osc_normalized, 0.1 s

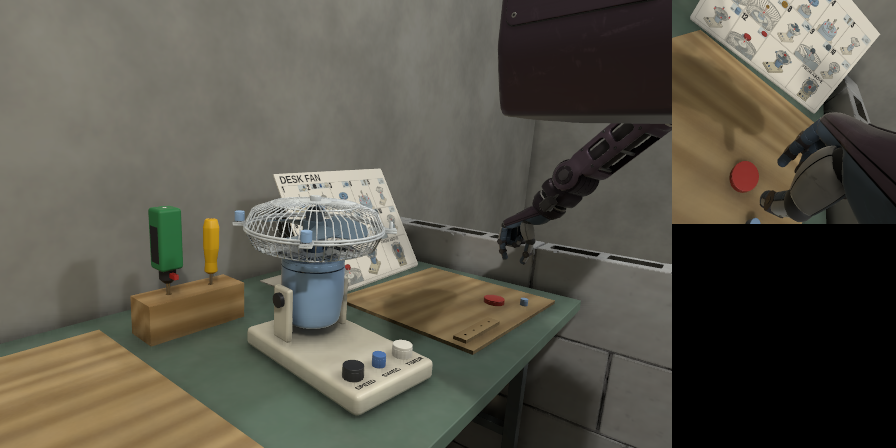R 434 -464 122, 0 0 -100, 100 7 0, 17, tips 12 19 105, 13 60 106, 6 37 62, -8 34 56, -18 33 50. Base. Camera -127 381 363, 81 -55 -20, -56 -83 4

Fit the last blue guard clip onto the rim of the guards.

[-0.007, -0.064, -0.077, 0.004, -0.001, -0.031, 0.59, 0.000, 0.000, 0.000, 0.000, 0.000, 0.000, 0.000, 0.000, 0.000, 0.000, 0.000, 0.000, 0.000, 0.000, 0.000, 0.000, 0.000, 0.000]
